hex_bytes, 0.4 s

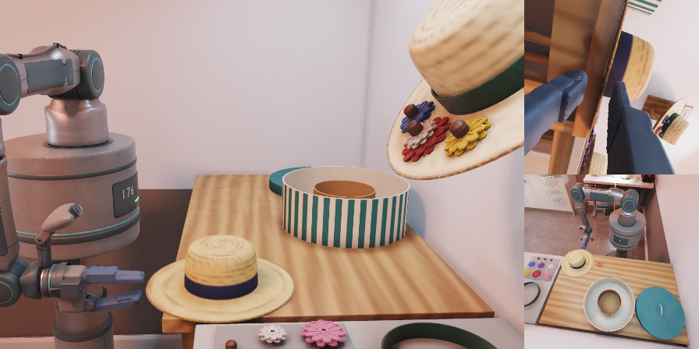R -239 455 918, 100 1 7, 1 -100 -1, 28. Base. Camera 467, 0 25 97, 100 -1 0

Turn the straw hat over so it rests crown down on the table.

7FD7FA86C7F280280BB09800800800
